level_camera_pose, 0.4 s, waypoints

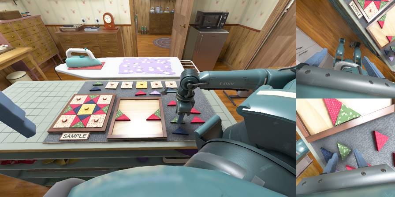R 147 425 331, 1 100 0, 8 0 100, 49. L -224 138 52, 0 100 0, 82 0 58, 110. Base. Head -35 43. Camera 470, 0 68 73, 100 0 0
R537606333501600500508500600049 L444535263500600500582500558110 B500500500 E500500

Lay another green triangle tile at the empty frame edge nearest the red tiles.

R537612333500600500509500600049 E501500
